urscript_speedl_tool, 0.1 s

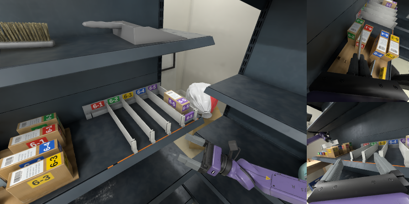R 119 433 334, -90 -15 40, 41 -1 91, 94. L -585 340 251, 50 63 59, 76 1 -65, 8. Base. Head 0 34. Camera 1400, 0 57 82, 100 0 0

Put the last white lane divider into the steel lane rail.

speedl(in_tool([0.000, 0.000, 0.000, 0.00, 0.00, 0.00]), a=5) # right
rq_move(0) # right
speedl(in_tool([0.090, 0.208, 0.078, 0.51, 0.17, -0.31]), a=5) # left
rq_move(255) # left
set_base([0.000, 0.000, 0.00])
set_head([0.00, 0.00])
